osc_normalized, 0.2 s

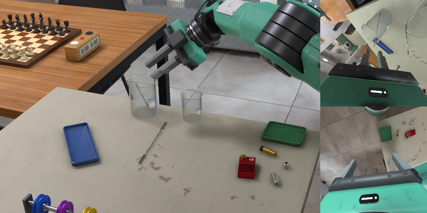R 551 -154 275, 0 0 -100, 0 100 0, 110. L 823 2 143, 68 42 -60, -73 49 -48, 25. Camera 243 911 651, 46 -74 -49, -86 -50 -5

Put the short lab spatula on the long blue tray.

[0.000, 0.000, 0.000, 0.000, 0.000, 0.000, -1.00, -0.004, 0.003, 0.003, 0.000, 0.000, 0.000, 0.54]
